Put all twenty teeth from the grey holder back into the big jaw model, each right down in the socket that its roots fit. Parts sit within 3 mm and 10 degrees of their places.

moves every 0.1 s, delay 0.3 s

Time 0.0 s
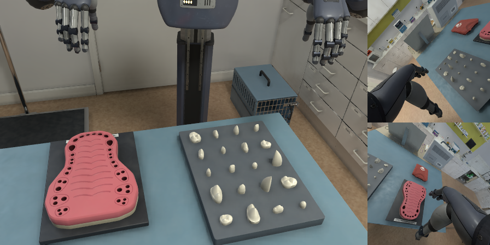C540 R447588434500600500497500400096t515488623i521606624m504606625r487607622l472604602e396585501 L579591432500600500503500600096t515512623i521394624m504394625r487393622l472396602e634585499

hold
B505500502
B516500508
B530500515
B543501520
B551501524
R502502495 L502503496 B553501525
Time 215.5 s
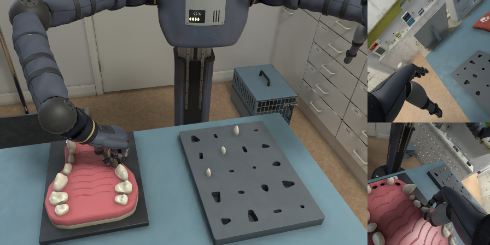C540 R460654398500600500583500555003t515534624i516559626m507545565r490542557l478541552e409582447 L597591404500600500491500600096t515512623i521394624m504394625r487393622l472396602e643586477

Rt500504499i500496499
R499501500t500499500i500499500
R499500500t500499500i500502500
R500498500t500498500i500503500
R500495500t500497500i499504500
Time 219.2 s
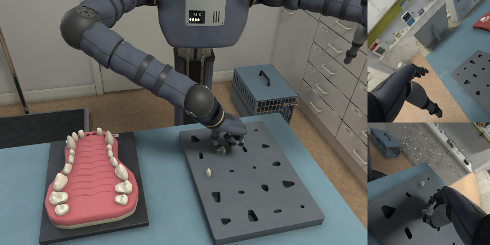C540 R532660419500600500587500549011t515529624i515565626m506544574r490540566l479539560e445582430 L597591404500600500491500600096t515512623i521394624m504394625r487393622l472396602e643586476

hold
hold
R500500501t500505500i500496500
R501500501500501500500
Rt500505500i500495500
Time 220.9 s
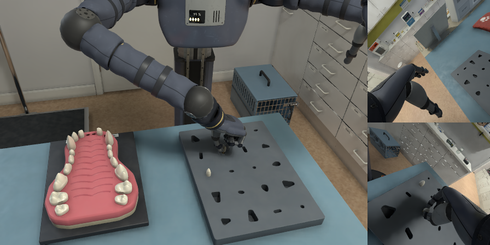C540 R532660419500600500588500548000t515536625i516558625m506544570r490540562l479539556e444582430 L597591404500600500491500600096t515512623i521394624m504394625r487393622l472396602e643586477

R487471501500495500500
R471470503500488500500
R456472505500481500500m500500498r500501499l500501499e473490510
R446479505500477500500e471492512
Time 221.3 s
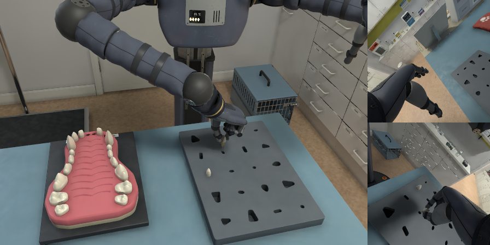C540 R530650419500600500586500551000t515536625i516558625m506544567r490540559l479540553e443577431 L597591404500600500491500600096t515512623i521394624m504394625r487393622l472396602e643586477

R442486505501475501500e471497513
R440493505501475501500e473500513
R440498506501474501500e474501514
R439500507501474501500e475500515
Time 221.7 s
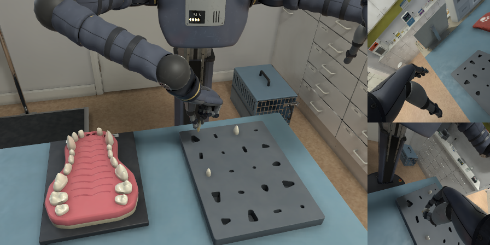C540 R507638421500600499564500577000t515536625i516558626m506544565r490541558l479541552e427573436 L596591404500600500491500600096t515512623i521394624m504394625r487393622l472396602e643586476

R439501506501474501500e477499515
R439501506501474501500
R439501506500474501500
R439501506500474501500e478499519
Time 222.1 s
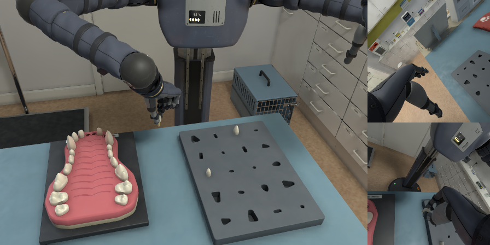C540 R480638423501600500530500595000t515536625i516558626m506544564r490541558l479541552e415573443 L597591404500600500491500600096t515512623i521394624m504394625r487393622l472396602e643586476

R441502505500475501500
R448502505500477501500
R456503504501480502500
R465504503501485502500
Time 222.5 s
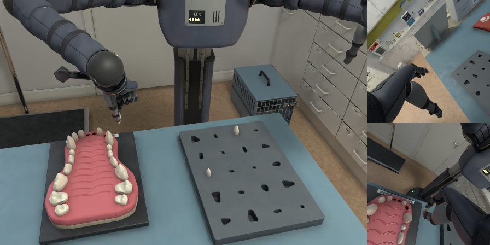C540 R454638425501600499492501600000t515536625i516558626m506544564r490541558l479541552e405573452 L597591404500600500491500600096t515512623i521394624m504394625r487393622l472396602e643586476

R474505502500489501500e491498511
R485506501500493501500e496498505
R495507501
R500506501
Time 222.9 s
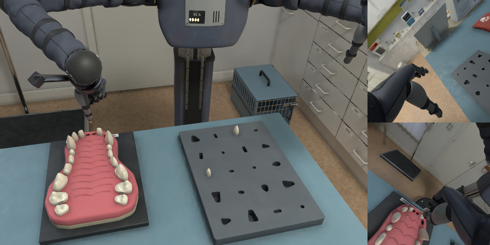C540 R438639426500600500469500595000t515536625i516558626m506544564r490541558l479541552e398574458 L596591404500600500491500600096t515512623i521394624m504394625r487393622l472396602e643586476

R500503500
hold
R500500500
hold
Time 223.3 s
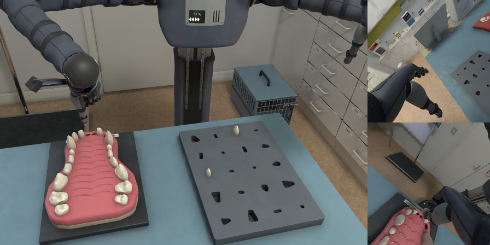C540 R437642426500600500466500594000t515536625i516558626m506544564r490541558l479541552e398574458 L597591404500600500491500600096t515512623i521394624m504394625r487393622l472396602e643586477

hold
R501505500
R501511500499501499500
R501515500
R500518500
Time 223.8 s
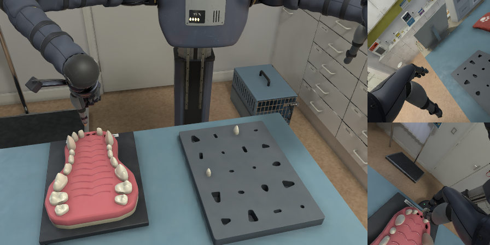C540 R437642426499600500467500594000t515536625i516558626m506544564r490541558l479541552e398575458 L597591404500600500491500600096t515512623i521394624m504394625r487393622l472396602e643586477

R500517500
R500515500
R500512500
R500510500
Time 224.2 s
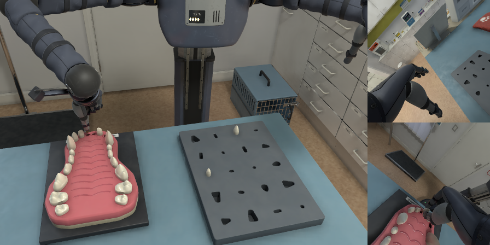C540 R437650426500600499467501595000t515536625i516558626m506544564r490541558l479541552e399578457 L596591404500600500491500600096t515512623i521394624m504394625r487393622l472396602e643586477

R500506500
R500503500
R500502500
hold
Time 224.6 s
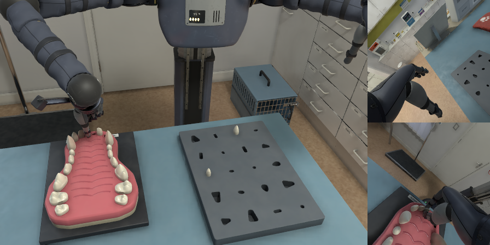C540 R437654426500600499467501595000t515536625i516558626m506544564r490541558l479541552e399580457 L597591404500600500491500600096t515512623i521394624m504394625r487393622l472396602e643586477

hold
Rt501505499i501496499
R500501500t500499500i500499500
R500500500t500498500i500502500
R500498500t500497500i499503500
R500491501t500497500i499504500
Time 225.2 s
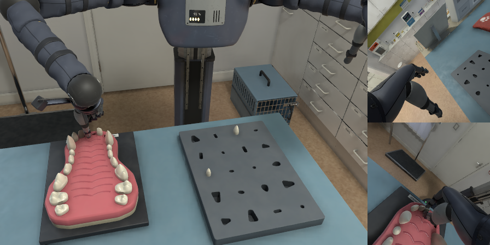C540 R437654426500600499467501595001t515535625i516558626m506544564r490541558l479541552e399580457 L597591404500600500491500600096t515512623i521394624m504394625r487393622l472396602e643586477

R502484501500501500500t500493500i499507500m500500502r500500502l500500502
R511479502500505500500r500500503e502489499
R524478503500510500500t500497500m500499507r500500504l501497503
R541481504500517500500i500501500r500500504l501498503
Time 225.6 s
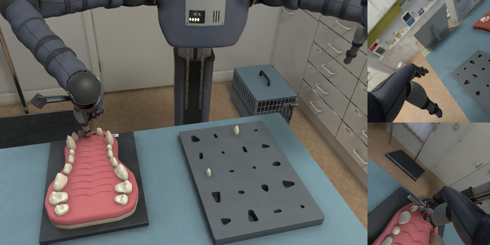C540 R437651426500600499468501595008t515530625i515563626m506544565r490541558l479541553e399578457 L596591404500600500491500600096t515512623i521394624m504394625r487393622l472396602e643586477

R555486505501523500500m500501504l500499503
R562492507501526500500m500500502l500500502e520497480
R564497508500527500500m500500502r500500502l500500502e520498481
R565499508500527499500m500500502e519499483
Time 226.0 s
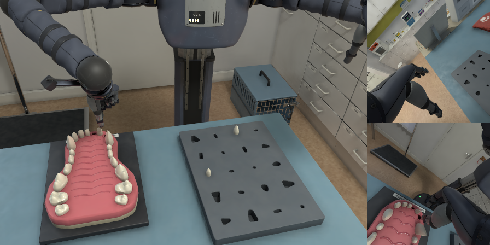C540 R454642428500600499492501600013t515527625i515567626m506543571r490541563l479539557e404575453 L597591404500600500491500600096t515512623i521394624m504394625r487393622l472396602e643586476

R565500508500528499500m500500502l500500502e521499483
R565500507500528499500r500499501e521501484
R565500507500528499500e523501484
R565501507500528499500e526497484
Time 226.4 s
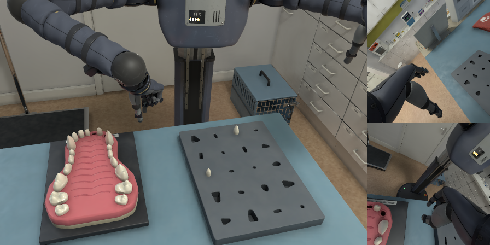C540 R483641432499600500533501595013t515527625i515567626m506543574r490541565l479539559e413574444 L597591404500600500491500600096t515512623i521394624m504394625r487393622l472396602e643586476

R565501508499527498500e527495485
R565503508499527498500e531494485
R563505507500527499500e537491485
R557509506500525499500e539488487
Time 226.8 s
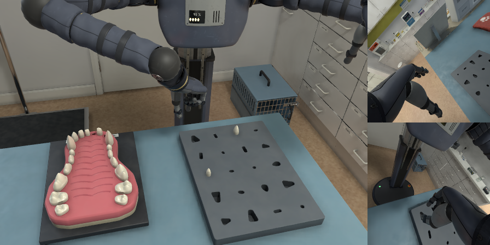C540 R508642435498600500565501576013t515527625i515567626m506543574r490540566l479539560e422573439 L596591404500600500491500600096t515512623i521394624m504394625r487393622l472396602e643586476

R549512505499521499500e539487490
R537515504499516499500e533491493
R525516503499511498500e525494496
R512514501499506498500e515498498
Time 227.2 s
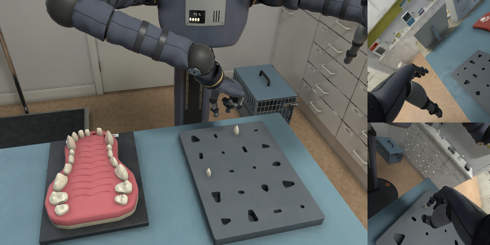C540 R534644439498600501588501547013t515527625i515567626m506543574r490540566l479539560e439569433 L597591404500600500491500600096t515512623i521394624m504394625r487393622l472396602e643586476

R503511500e506504498
R500506499
R500502500
hold
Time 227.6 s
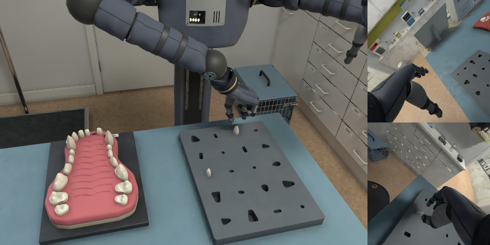C540 R543651440500600501594500534013t515527625i515567626m506543574r490540566l479539560e451567430 L597591404500600500491500600096t515512623i521394624m504394625r487393622l472396602e643586476

hold
R500504500i500499500
R500509500
R500514500500499501500
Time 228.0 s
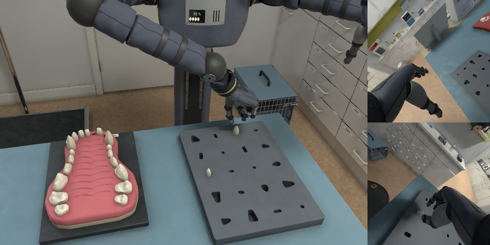C540 R543652440500600500594500534013t515527625i515567626m506543574r490540566l479539560e451568430 L597591404500600500491500600096t515512623i521394624m504394625r487393622l472396602e643585477

R500516500
R500515500
R500513500
R500510500
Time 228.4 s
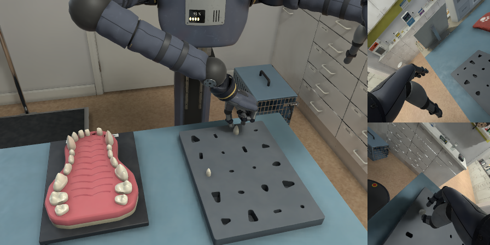C540 R543656440499600500594500535013t515527625i515566626m506543574r490540566l479539560e452570430 L596591404500600500491500600096t515512623i521394624m504394625r487393622l472396602e643585477

R500506500
R500503500
R500502500e504498500
Rt500501499
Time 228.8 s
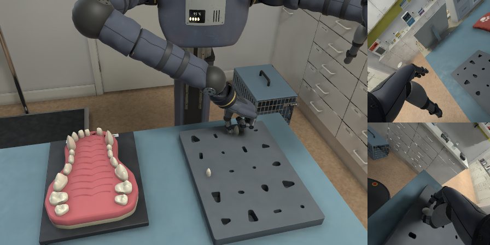C540 R543662440499600500594500535013t515527625i515566626m506543574r490540566l479539560e453574429 L597591404500600500491500600096t515512623i521394624m504394625r487393622l472396602e643585477

hold
hold
hold
R499501500500501500500t500503500i500496500
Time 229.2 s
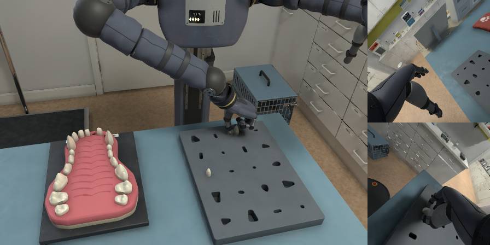C540 R544662440500600500594500535011t515528624i515565625m506543574r490540566l479539560e454574429 L597591404500600500491500600096t515512623i521394624m504394625r487393622l472396602e643586477

R499500500t500504500i500495500
Ri501494500
R499501500499500500500t500503500i501493499
Rt500503500i501493499
R499501501500500500500t500503500i501494499
